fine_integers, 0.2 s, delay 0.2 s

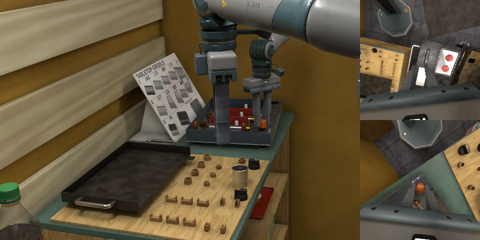R 324 -452 952, 0 0 -100, 89 46 0, 30. L 542 329 1199, 0 0 -100, 0 100 0, 28. Base. Camera 629 1233 1528, -1 -95 -31, -100 3 -6
32423,-45214,95200,16376,26762,-9,3005,54214,32892,119878,-1,31416,58,2757,0,0,0

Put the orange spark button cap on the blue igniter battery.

32247,-45007,94921,16391,26771,3,34,54211,32853,119902,-4,31414,43,2757,-5,-10,-6
